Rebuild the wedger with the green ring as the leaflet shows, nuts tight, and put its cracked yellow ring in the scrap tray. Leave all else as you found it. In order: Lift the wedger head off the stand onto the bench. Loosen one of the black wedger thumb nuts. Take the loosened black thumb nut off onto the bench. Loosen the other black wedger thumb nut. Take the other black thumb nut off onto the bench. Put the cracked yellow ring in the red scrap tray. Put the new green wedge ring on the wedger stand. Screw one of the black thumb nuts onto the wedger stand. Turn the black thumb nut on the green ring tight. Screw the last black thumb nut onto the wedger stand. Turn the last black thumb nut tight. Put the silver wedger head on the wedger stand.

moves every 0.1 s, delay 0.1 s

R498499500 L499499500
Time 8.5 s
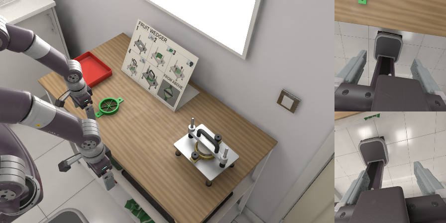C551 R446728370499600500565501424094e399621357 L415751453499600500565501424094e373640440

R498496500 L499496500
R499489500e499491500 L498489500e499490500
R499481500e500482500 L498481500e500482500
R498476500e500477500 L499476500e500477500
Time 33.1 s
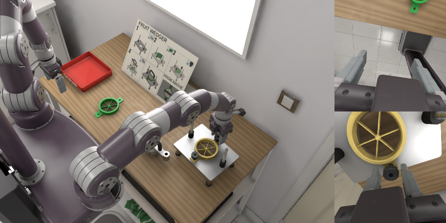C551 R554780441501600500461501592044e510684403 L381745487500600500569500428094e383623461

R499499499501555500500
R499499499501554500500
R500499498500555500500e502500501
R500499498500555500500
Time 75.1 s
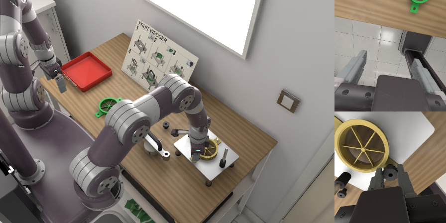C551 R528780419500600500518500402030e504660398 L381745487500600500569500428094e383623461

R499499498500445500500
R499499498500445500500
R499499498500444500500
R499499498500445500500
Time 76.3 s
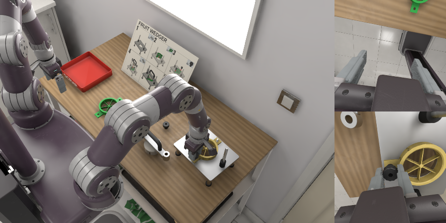C551 R527780419499600500554500584030e504660398 L381746487500600500569500428094e383623461

R500499498500444499500
R500499498500445499500
R500499498500446499500
R500499499500449499514
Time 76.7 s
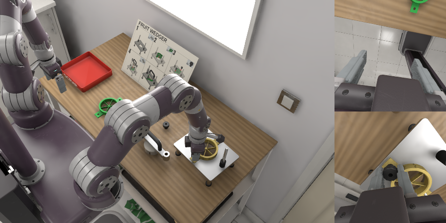C551 R527780419499600500478500597030e504660398 L381746487500600500569500428094e383623461

R500499499500467499500
R500499499500487500500
R500499499500498500500
hold
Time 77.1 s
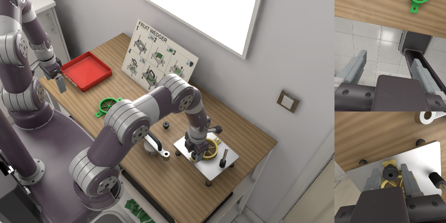C551 R527780419500600500450500587044e504660398 L381745487500600500569500428094e383623461

hold
R500499499500522500500
R500499499500544500500
R500499499501554500500
R499500498501555500500
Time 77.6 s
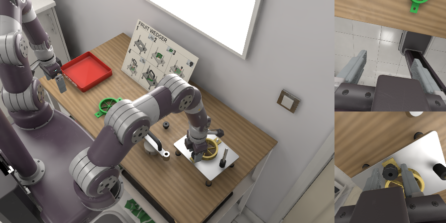C551 R528780419500600500498500600044e504660398 L381745487500600500569500428094e383623461

R499500498500555500500
R500499499500555500500
R500499500500555500500
R500499499500555500500
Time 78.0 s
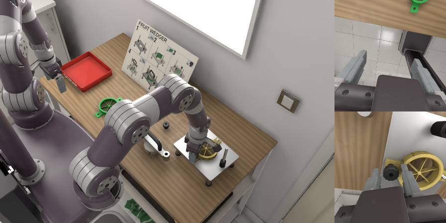C551 R527780419500600500570500571044e504660398 L381745487500600500569500428094e383623461

R500499499500555500500
R500499499500555500500
R499499499500555500500
R499500499500555500500
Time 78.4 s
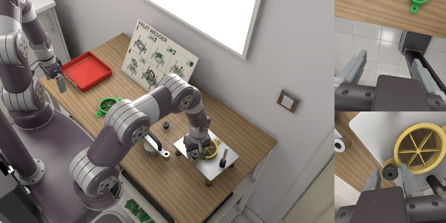C551 R527780419500600500600500499044e503660398 L381745487500600500569500428094e383623461

R499500499501554500500
R500499499501554500500
R500499498500554500500
R500499498500555500500
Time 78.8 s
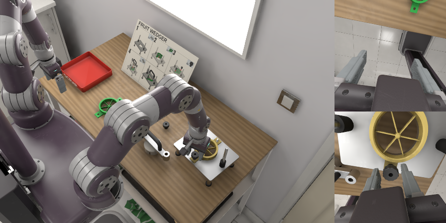C551 R527780419500600500576500435044e503660398 L381745487500600500569500428094e383623461

R499499499501555500500
R500499499501555500500
R500499499500555500500
R500499499500555500500
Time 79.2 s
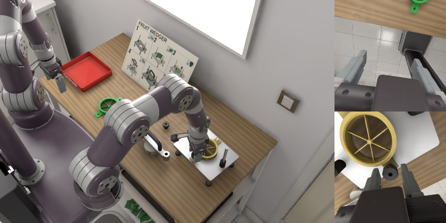C551 R528780419500600500496500400044e503660398 L381745487500600500569500428094e383623461

R499499499501554500500e503499502 Le500500499
R499500499501554500500
R500500499500555500500
R500499499500555500500
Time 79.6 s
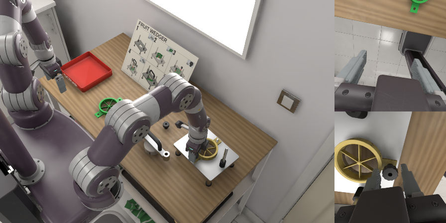C551 R527780419500600500434500425044e504660398 L381745487500600500569500428094e383623461

R500499499501555500500
R499499499501554500500
R500499499500555500500
R500499499500551500500
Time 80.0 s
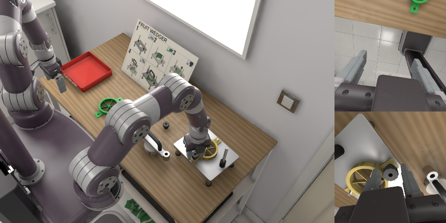C551 R527780419500600500400500505044e504660398 L381745487500600500569500428094e383623461

R500499499500533499500
R499499499500513499500
R499499499500502500500
R500499499500500500460
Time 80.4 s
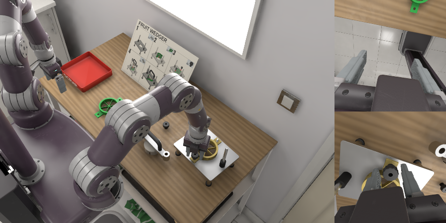C551 R527780419500600500406500535044e504660398 L381745487500600500569500428094e383623461

R500499499500499500460
R500500499500499500468
hold
hold
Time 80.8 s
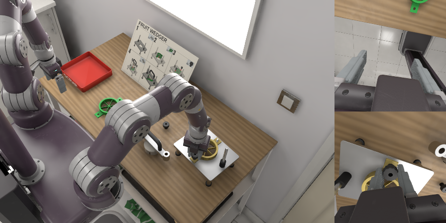C551 R527780419500600500406500534030e504660398 L381745487500600500569500428094e383623461

hold
R500500499500478500500
R500499499500456500500
R500499499500446500500
R500499499500445500500
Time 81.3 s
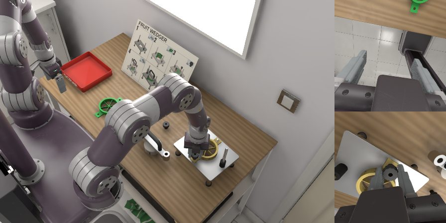C551 R527780419500600500401500485030e504660398 L381746487500600500569500428094e383623461

R500499499500445500500
R499500499500445500500
R499500499500445500500
R499500499500445500500
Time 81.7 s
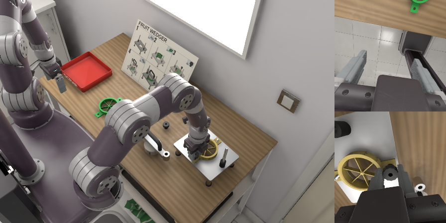C551 R528780419500600500434500425030e504660398 L381745487500600500569500428094e383623461

R499500499500445500500
R499499499499444500500
R499499499499445500500
R499499499500445500500
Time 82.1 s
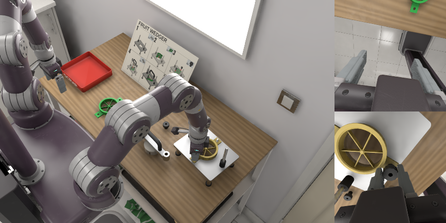C551 R528780419500600500508500400030e504660398 L381745487500600500569500428094e383623461

R499499498500445500500
R499499498499445500500
R499499498499445499500
R499500498500445499500
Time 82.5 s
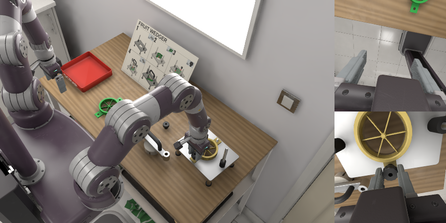C551 R527780419500600500583500444031e504660398 L381745487500600500569500428094e383623461

R499500498500445500500
R500500498499446500500
R500499498499446499500
R500499498500445499500
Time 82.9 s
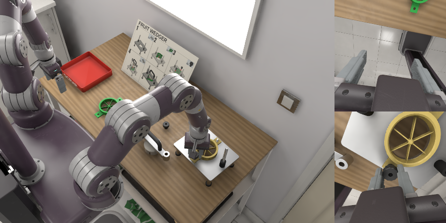C551 R527780419500600500598500520030e504660398 L381746487500600500569500428094e383623461

R500499498500445499500
R500499498500445499500
R500499498500445499500
R500499498500445499500
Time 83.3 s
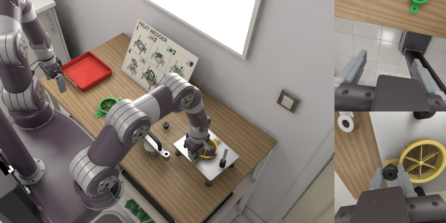C551 R527780419499600500554500584030e504660398 L381746487500600500569500428094e383623461

R500499499500444499500
R500500499500445499500
R500500499500445500500
R500500499500449500514
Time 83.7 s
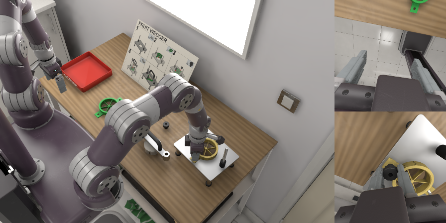C551 R527779419500600500487500599030e504660398 L381745487500600500569500428094e383623461

R500500499500467500500
hold
R500499499
hold
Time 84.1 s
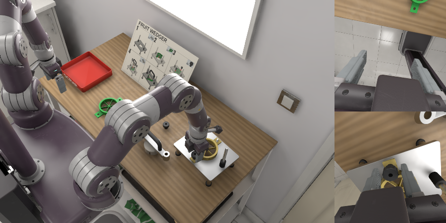C551 R527780419500600500450500587044e504660398 L381746487500600500569500428094e383623461

hold
R500499499500522500500
R500499499500544500500
R500499499501555500500
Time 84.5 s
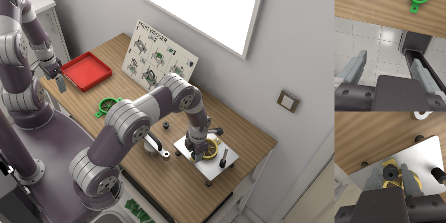C551 R527780419500600500479500598044e504660398 L381745487500600500569500428094e383623461

R499499499501555499500
R499499498500555500500
R499499498500554500500
R500500499500555500500
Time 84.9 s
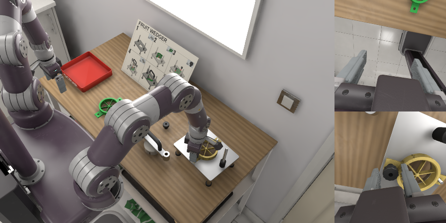C551 R527779419500600500555500584044e504660398 L381745487500600500569500428094e383623461

R500500499500555500500
R500499499500555500500
R500499499500555500500
R499499499501555500500
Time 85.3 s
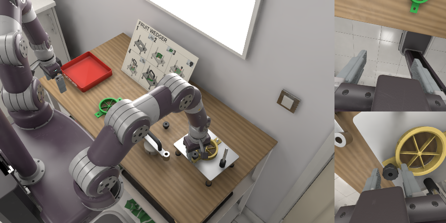C551 R528779419500600500598500519044e504660398 L381745487500600500569500428094e383623461

R499500499501555500500
R500499499500555500500
R500499499500555501500
R500499499501554500500
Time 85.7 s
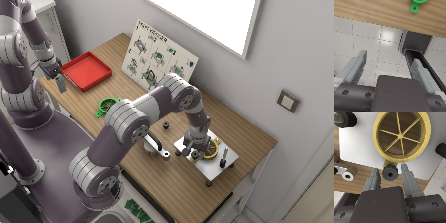C551 R528779419500600500582500443044e504660398 L381745487500600500569500428094e383623461

R499500498501554500500
R499499499500555500500
R500499499500555500500
R500499499501555500500
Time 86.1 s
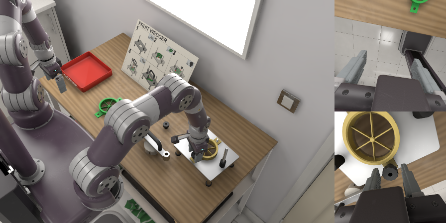C551 R528779419500600500516500401044e504660398 L381745487500600500569500428094e383623461

R499500499501554500500
R500499499500554500500
R500499499500555500500
R500499499501555500500
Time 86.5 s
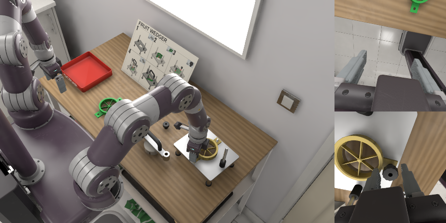C551 R528780419500600500441500419044e504660398 L381745487500600500569500428094e383623461

R499499499501555500500
R499499498500554500500
R500499499500555500500
R500500499500555500500
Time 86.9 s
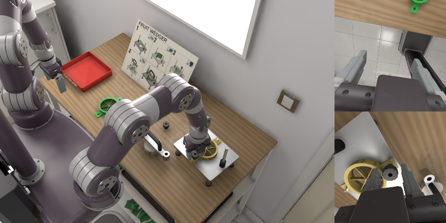C551 R527779419500600500401500486044e504660398 L381745487500600500569500428094e383623461

R500500499500551500500
R499499499500533500500
hold
hold
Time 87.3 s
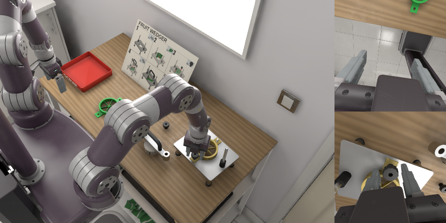C551 R527779419500600500406500535044e504660398 L381745487500600500569500428094e383623461

R500500498500499499460
R500500499500500499460
R500499499500500500460
hold
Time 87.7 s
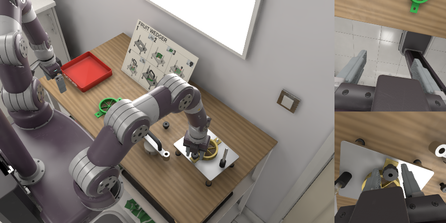C551 R527780419500600499406500534033e503660398 L381745487500600500569500428094e383623461

R500499499501500500467
hold
hold
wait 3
R500499499500478500500
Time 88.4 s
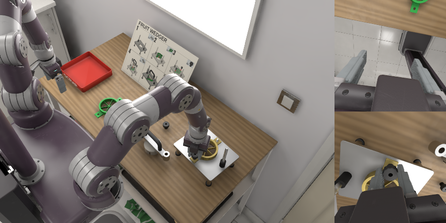C551 R527780419500600500406500534030e503660398 L381745487500600500569500428094e383623461

R500499499500455500500
R500499499500445500500
R500499499500445500500
R500499499500446500500
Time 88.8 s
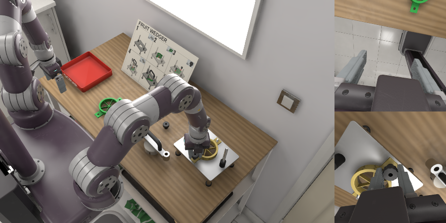C551 R527780419500600500406500465030e504660398 L381745487500600500569500428094e383623461

R500499499499445500500
R500499499499445500500
R499499499500445500500
R499499499500445500500
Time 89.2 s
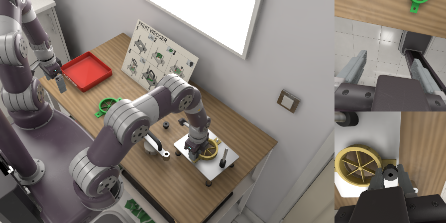C551 R528780419500600500459500409030e504660398 L381745487500600500569500428094e383623461

R499499499499445500500
R499499499499445500500
R499499498499445500500
R500499498499446500500
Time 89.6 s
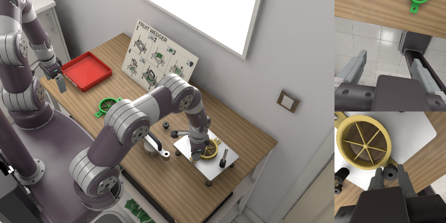C551 R527779419500600500537501407030e504660398 L381745487500600500569500428094e383623461

R500499498499445499500
R500499498500444499500
R500499499500444499500
R500499499499446499500
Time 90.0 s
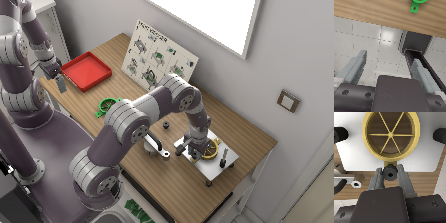C551 R527779419500600501592501462030e504660397 L381745487500600500569500428094e383623461

R500499499499445499500
R500499498500445499500
R500498498500445499500
R500498498500445499500
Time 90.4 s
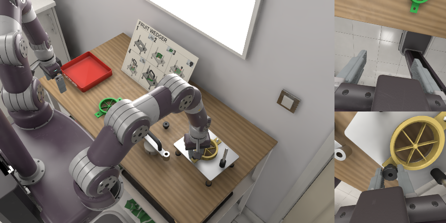C551 R527779419499600500595501530030e504660398 L381746487500600500569500428094e383623461

R500498499500446499500
R500497499500445499500
R500497499500445499500
R500497499500445500500
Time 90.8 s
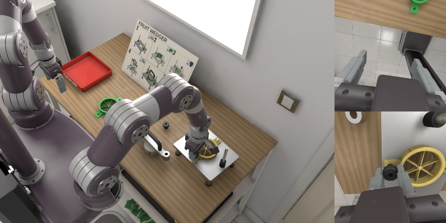C551 R528779419500600500545500589030e503660398 L381745487500600500569500428094e383623461

R499498499500446500500
R499498498500445500500
R500498499500449500500
R500499499500468500500
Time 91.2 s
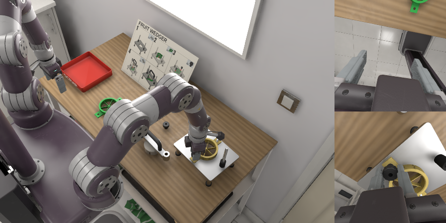C551 R527778419500600500468500595030e503659398 L381745487500600500569500428094e383623461

R500499499500488500500
hold
hold
R499490498500502500500
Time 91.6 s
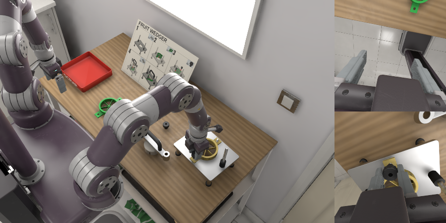C551 R528778419500600500450500587030e503659398 L381745487500600500569500428094e383623461

R497482497500505500500
R490482492500517500500
R480489486500529500500
R472501481500536500500
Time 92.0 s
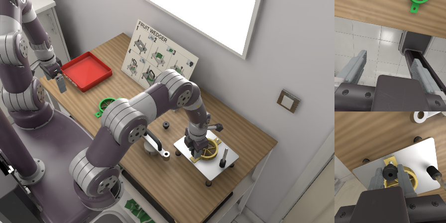C551 R525773417500600500466500594030e500652396 L381746487500600500569500428094e383623461

R468513478500537501500e496499502 Le500500499
R469524479500538501500
R474530482500538501500
R479536485500538500500
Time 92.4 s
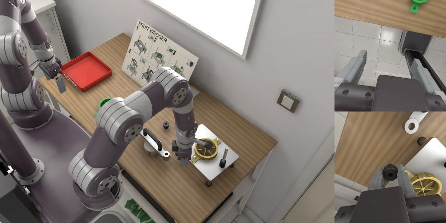C551 R512779410500600499519501598030e499656397 L381745487500600500569500428094e383623461

R484537488501537500500
R488535492501534500500
R492531494500529500500
R496524497500518500500
